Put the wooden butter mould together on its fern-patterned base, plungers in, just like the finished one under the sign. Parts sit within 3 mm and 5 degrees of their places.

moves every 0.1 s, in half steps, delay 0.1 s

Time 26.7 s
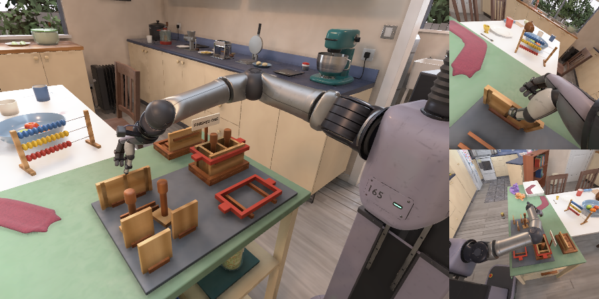C529 R436598400475593473434504575038t513514605i518565605m503565606r489565602e524547438

R504520502
R503544501
R501560502503500501500
R500564500
R502558499t500505500i500496500m500495500r500496500
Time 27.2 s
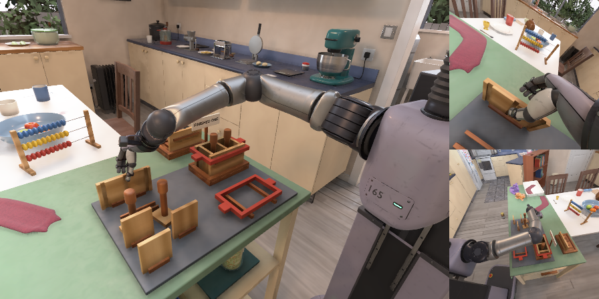C529 R436606401475593473434504575038t513514605i518565605m503565606r489565602e524548438

R502544499t500506500i500490500m500494500r500495500
R502528499t500506500r500495500
R502514499t500505500i500495500m500494500r500495500
Rt500505500i500497500r500495500
Rt500503499m500499499
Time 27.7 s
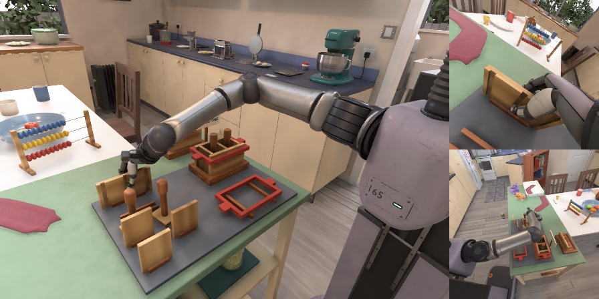C529 R436613401475593474434503575023t513521605i518556605m503557606r489559602e522549436

Rt500504499i500497499m500499499r500492500
Rt500504500i500495500m500495500r500495500
Rm500496500r500495500
Rt500503500m500496500r500495500
Rt500504500i500495500m500495500r500495500
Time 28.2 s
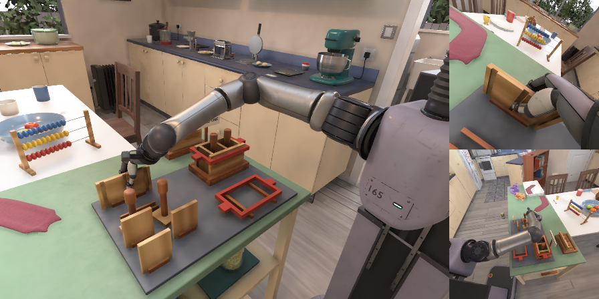C529 R436613401475593474434503575013t513526605i518551605m503552605r489551602e522549436

Rt500505500i500495500r500495500
Rt499500500i500496500m500495500r500495500
Ri500500499m500495500r500495500
Rm500495500r500499500
Rm500495500
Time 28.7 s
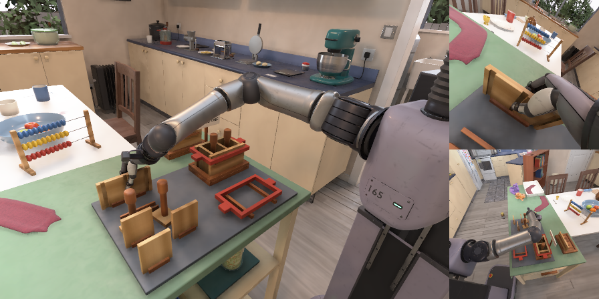C529 R436613401475593474434503575009t513525605i518548605m503545606r489544603e522549436

Rt500507498i500496499m500500499r501498499
Rt500508498i500496500
Rr500499499
R502494499t500506499r500499499
R502484499
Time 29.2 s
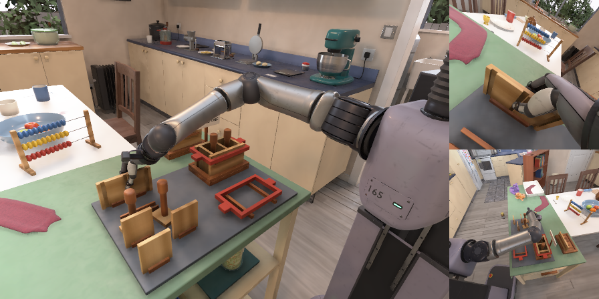C529 R436614401475593474434503575007t513527604i518547606m503546605r489545602e522549436

R502466499t500505499i500496499
R503444501
R505418511
R509396528
R512388552502500499500
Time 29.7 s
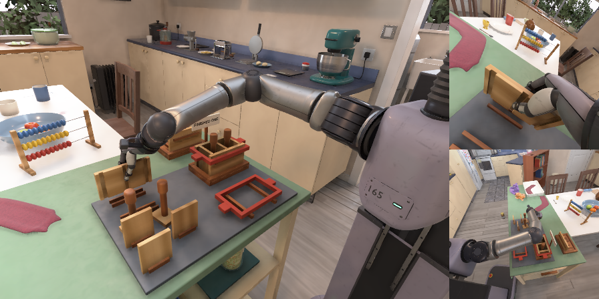C529 R436601403475593474434503575007t513527605i518547606m503546605r489545602e525548439

R519396576
R523416600502500496500
R526440617
R527462626
R529478632502500499500
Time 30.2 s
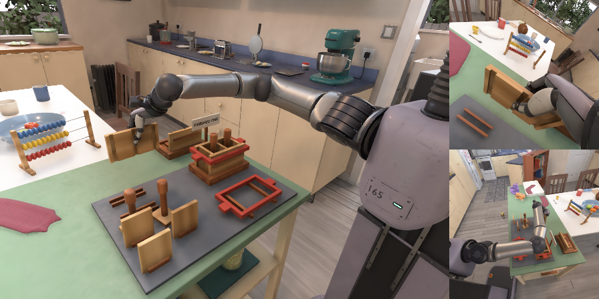C529 R440585424476594474434504575007t513527605i518547606m503546605r489545602e535552448

R530488633
R531496635503500498500
R530498636
R530498636
R528500634502498499500
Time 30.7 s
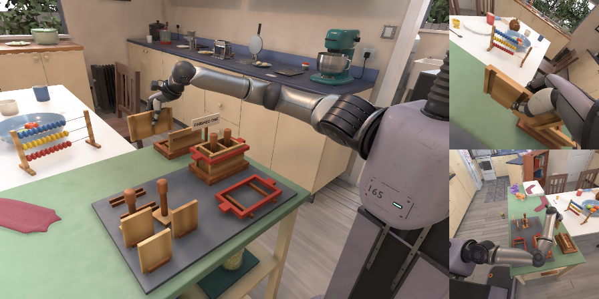C529 R446584453477594475433503575007t513527605i518547606m503546605r489545602e545561454

R530504633
R529512632503500498500
R529524632
R527542621502500496500
R524562606
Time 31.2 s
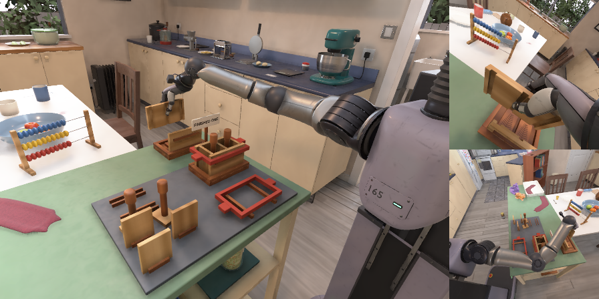C529 R451588481479595476433504574007t513527605i518547606m503546605r489545602e548563455

R518574582r500499500
R513578553
R508568531
R506554513
R503536505
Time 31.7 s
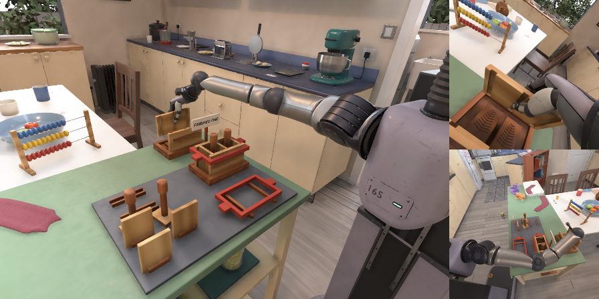C529 R454603493480595476433504574007t513527605i518546606m503546605r489545603e547564454

R502522499
R501510497
R501502497502500499500
hold
hold
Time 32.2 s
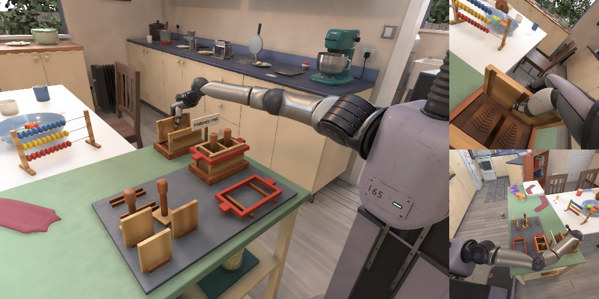C529 R454606493480595477433504574007t513527605i518546606m503546605r489545603e547564454

R502498496
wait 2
R502500496501500497500
R501502494
R501506494501498494500
R501508494
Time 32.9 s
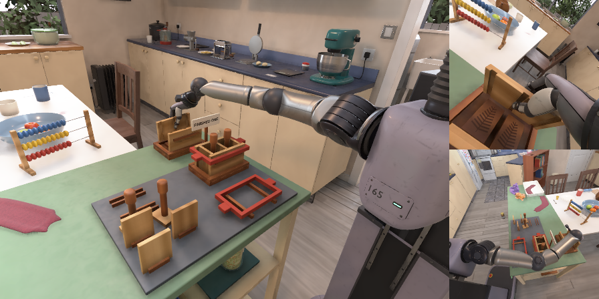C529 R454607493482596477433505574007t513527605i518546606m503546605r489545603e546564454

R502512496
R501514497
R499514496
R498510494
R499508496497500502500
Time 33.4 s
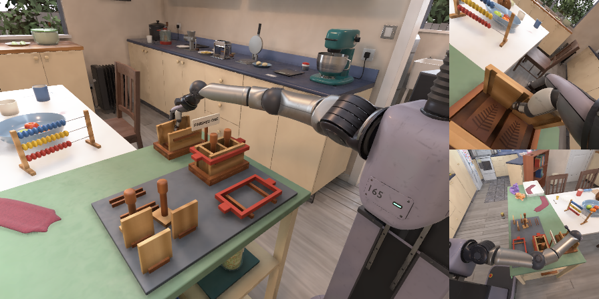C529 R454610493483596477432506573007t513527605i518546606m503546605r489545603e546564453

R502506496496500505500
R506506501493500507500
R508508502494500509500
R506506501494500506500
R504504499
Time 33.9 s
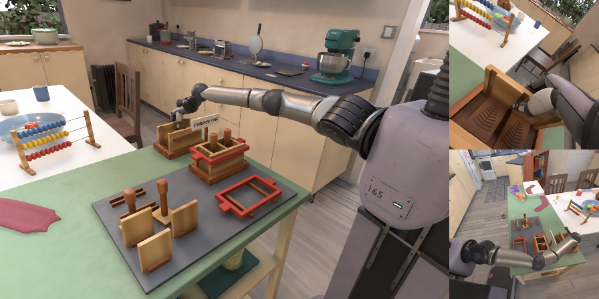C529 R454612493479594473432506573007t513527605i518546606m503546605r489545603e547565454

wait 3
Rt500503499i500499499
R502496499t499500500i500501500r500499500
Rt500498500i500502500m500502500r500502500
Rt500497500i500503500m500503500r500503500
R502496496t500496500i500504500m500505500r500504500
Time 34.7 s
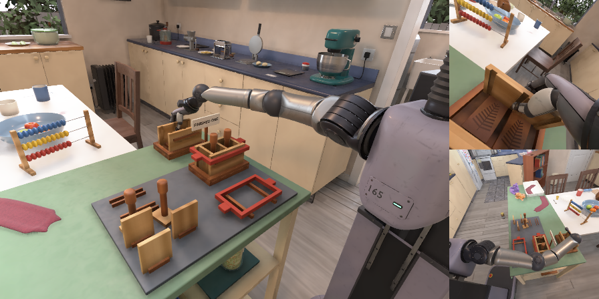C529 R454613493479594473432506573008t513526605i518547606m503546605r489546603e547565454

Rt500492500i500510500m500510500r500512500
Rt500490500i500514500m500512500r500516500
Rt500494500i500511500m500511501
Rr500507499
hold
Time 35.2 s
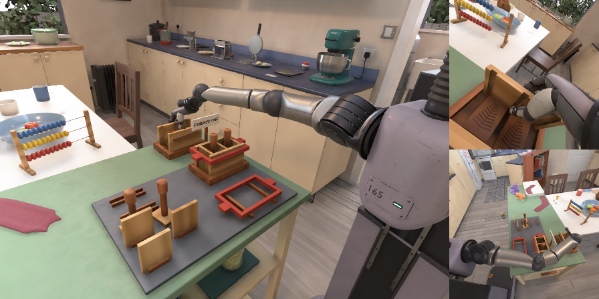C529 R454612493479594473432506573032t513516605i518562605m503560605r489562603e547565454

hold
R501488497
R502474499
R501448497
R502424496t500502500i499499500m500499500r500497500
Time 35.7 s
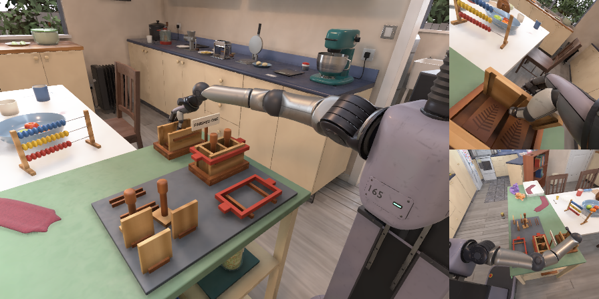C529 R454609493478594473432506573034t513516605i518563605m503562606r489563602e547565454

R502402484501494502500t500507499i499497499m500498499
R506394472504488502500t500503500i500497500
R506406455507476503500t500505499m500498499
R508426442509466503500t500499500m500499500
R508448432512458504500
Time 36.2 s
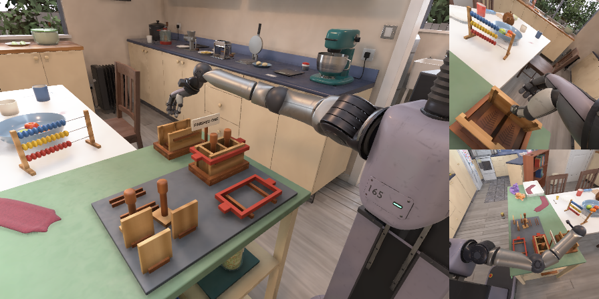C529 R455591488480594473426503567026t513521604i518560605m503560605r489560602e549563455

R508464428515456505500
R508474425516454506500
R508480425518454505500
R507486424518456505500
R509490422518456505500
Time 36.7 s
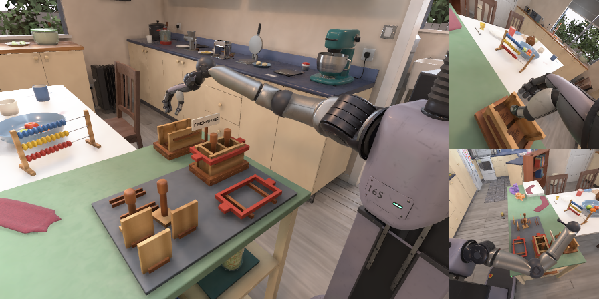C529 R457584472484597479407493537027t513519604i518560605m503559605r489560602e555567456

R509494422518456505500
R509496422519456507500
R508496421519456507500
R508498421520458506500
R508498421520458506500
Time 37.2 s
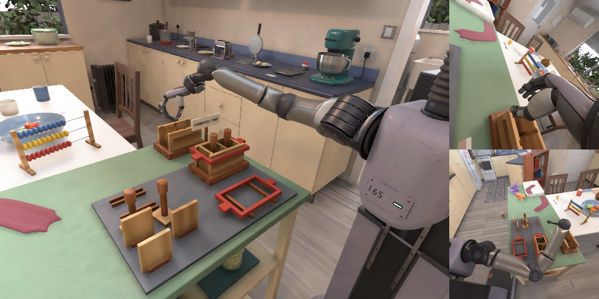C529 R458583458485598487401486507027t513519604i518560605m503559605r489560602e557569457

R509500422520458506500e503512498
R509498422520458506500
R511498421522458507500
R511498421522458507500
R511500421520456506500
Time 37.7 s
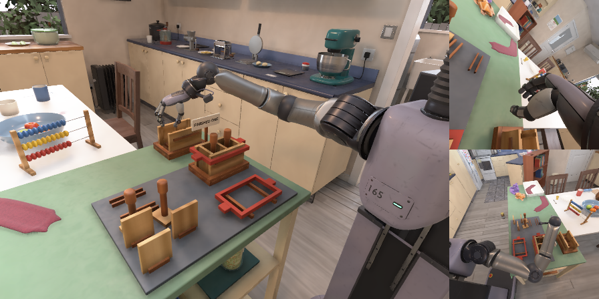C529 R460583441482598499406483472027t513519604i518560605m503559605r489560602e558571457

R511500421520456506500
R508498421520456506500
R509498420520458506500
R511498421520458506500
R511500421520458506500
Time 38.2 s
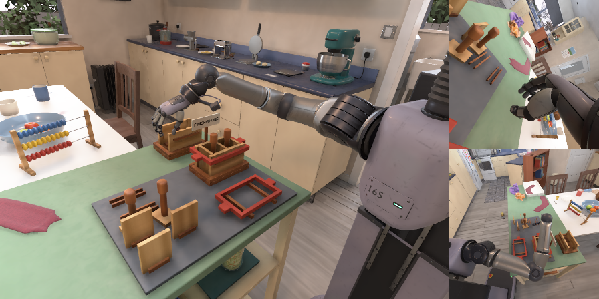C529 R462583424477597508420486441027t513519604i518560605m503559605r489560602e556569457

R511500421519456504500
R511500421519456504500
R509500420517456503500
R509500420517456503500
R511498421517456503500
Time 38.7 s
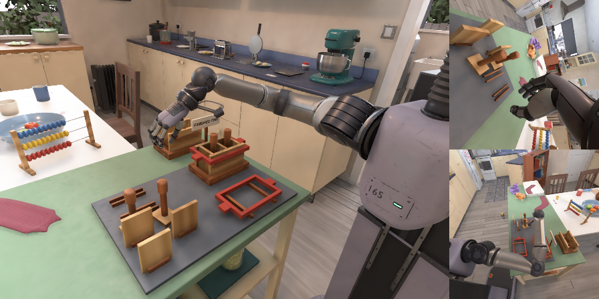C529 R464584408470595512444493418027t513519604i518560605m503559605r489560602e551564456

R511498421515454505500
R511498421514454503500
R511500421511454502500
R511500421511454502500
R511500421510452501500
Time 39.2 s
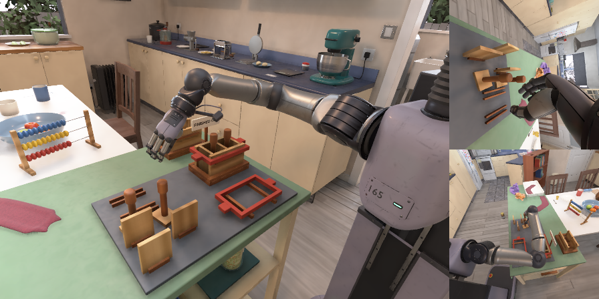C529 R466584392464593511474501403027t513519604i518560605m503559605r489560602e543558453

R511498421508452502500
R511500421507452500500
R509498422504454499500
R509500422504452499500
R510500424502452499500
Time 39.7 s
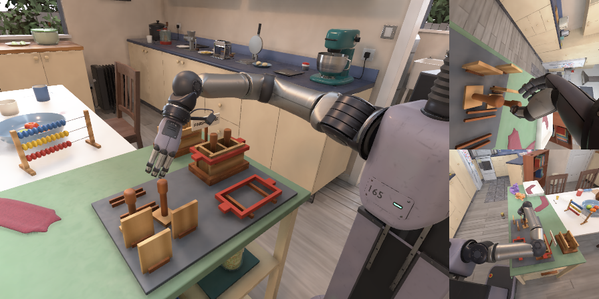C529 R468584375461592503509507401027t513519604i518559605m503559605r489560602e533550447

R510504424500452500500
R510506424499452498500
R508510425496452498500
R508514425496452498500
R509520427493454497500
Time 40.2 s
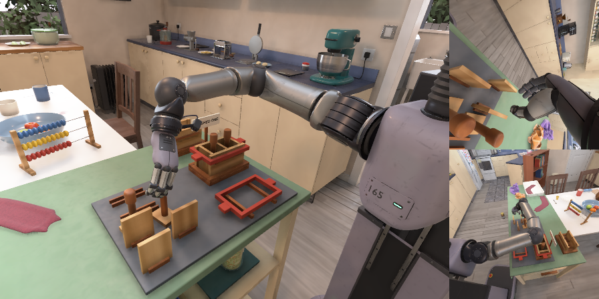C529 R469585359464593488543505410027t513519604i518559605m503559605r489560602e524543437

R508528428493454497500
R508542435493462497500
R507552445493470497500
R505552463494482499500
R504544481497490499500
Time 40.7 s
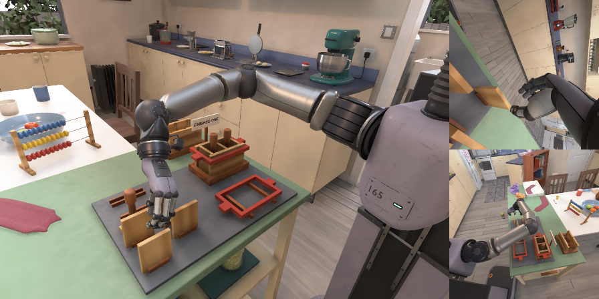C529 R471594346471593476565500424027t513519604i518559605m503559605r489560602e516543426

R503530493
R503518498
hold
hold
hold
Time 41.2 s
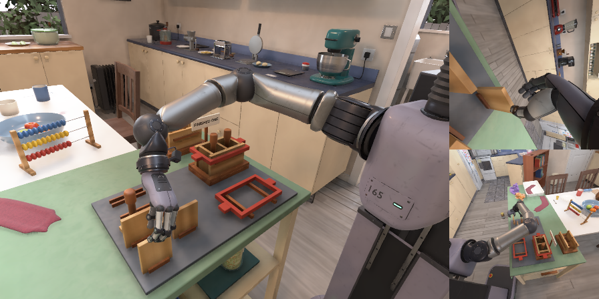C529 R471599345471592475566500425027t513519604i518559605m503559605r489560602e515544425

hold
R500508500498500501500
R498520501
R498534501498502501500
R500542500t500504500i500495500m500496500r500496500
R502538499
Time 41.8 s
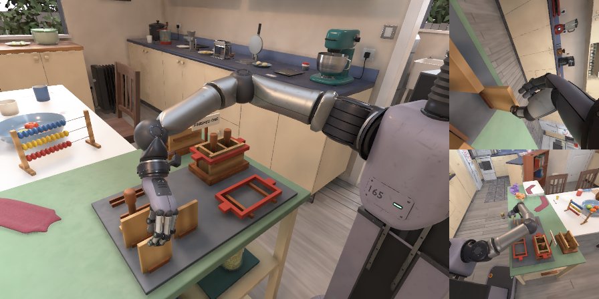C529 R471604346471592474566500425026t513520604i518559605m503559605r489560602e515546425

R503528498t500504500i500494500m500495500r500496500
R503516498t500501500i500499500m501500500r500496500
Rt500502500i500498500m500499500
Rt500502500m500498500
Ri500498500m500499500r500495500
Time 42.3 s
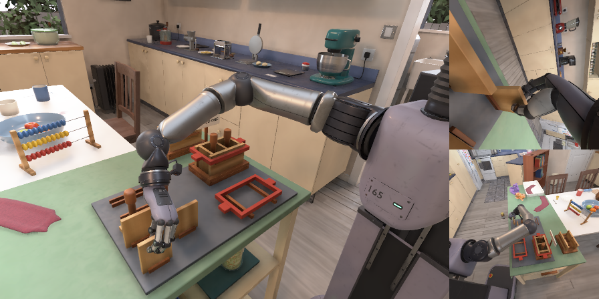C529 R471607345471592474566500425017t513524604i518553606m503555605r489554602e515547425

Rt500502499i500497499m500499500r500494500
Rt500505500i500494500m500495500r500495500
Rt500504500m500495500r500495500
Ri500496500r500495500
Rt499500500i500494500m500495500r500497500
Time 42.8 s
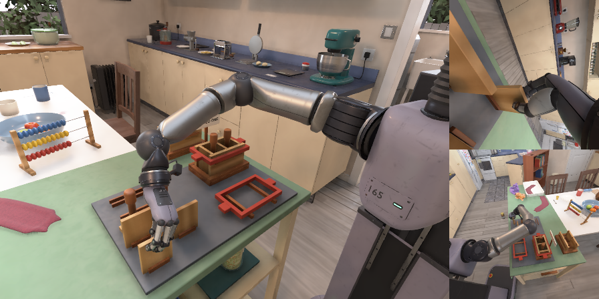C529 R471607345471592474566500425009t513527605i518548606m504550605r489547602e515547425

Rt500499500i500494500m500495500r501501500
Rm500495500
Ri499499499m500495500
Rt500506499i499496499m500500499r500499500
Rr500499500
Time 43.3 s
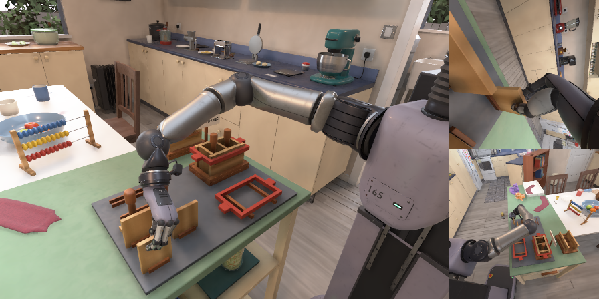C529 R471607345471592474566500425007t513524605i517543606m503544605r490548602e515547425

Ri500498499
hold
R502494499
R502484499
R503464501
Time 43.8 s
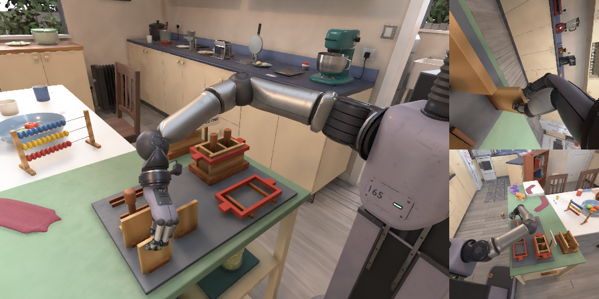C529 R471607345471592474566500425006t512526605i518545606m503546605r490547602e515547425

R501438502500502500500
R501410509500508500500
R502388521500518500500
R500378540500528500500
R500382565500536500500
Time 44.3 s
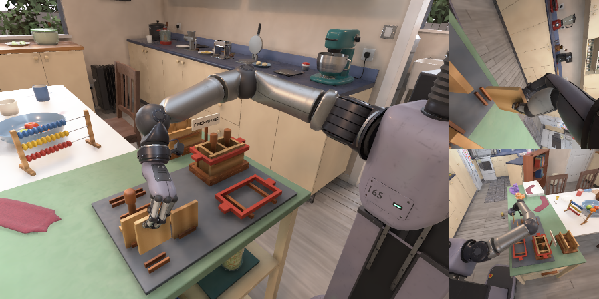C529 R470589349469592477559500419006t512526605i518545606m503546605r490547602e519542430

R499398589500542500500
R498422609500544500500
R495446623500544500500
R493468631500542500500
R493484636500542500500
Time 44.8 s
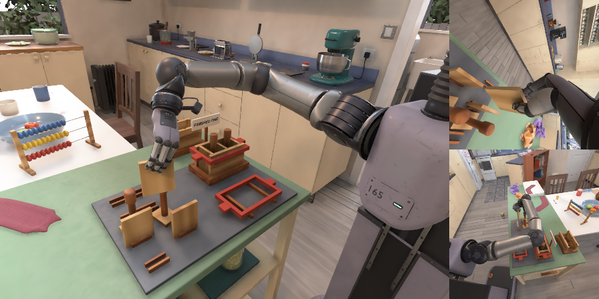C529 R469573372463592487531499405006t512526605i518545606m503546605r490547602e531546445

R495494638502542499500
R493498639502544499500
R493498639502544499500e554554531
R491500640502544499500
R491500640503542501500
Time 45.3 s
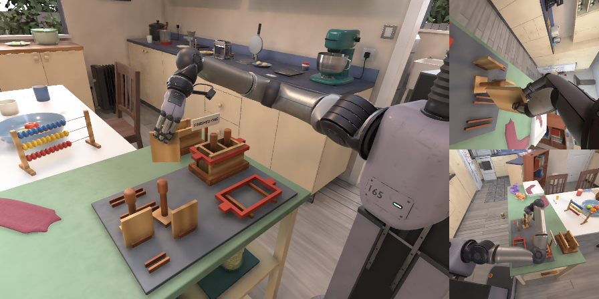C529 R467572402461592499500499400006t512526605i518545606m503546605r490547602e543559453

R491498640503542501500
R491498640503544501500
R491498640500544500500
R491498640500544500500
R491498640502542499500
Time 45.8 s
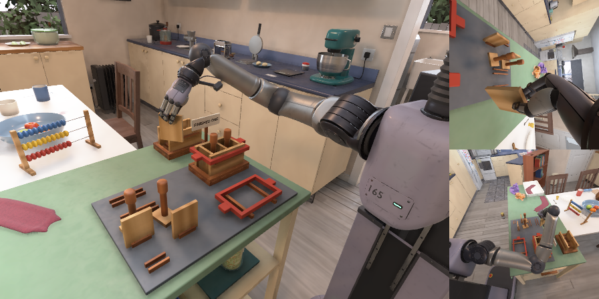C529 R465572429462592510472499404006t512526605i518545606m503546605r490547602e550564455

R491500640502542499500
R490500638503542501500
R490502638503544501500
R489506636503544501500
R490514634503542501500
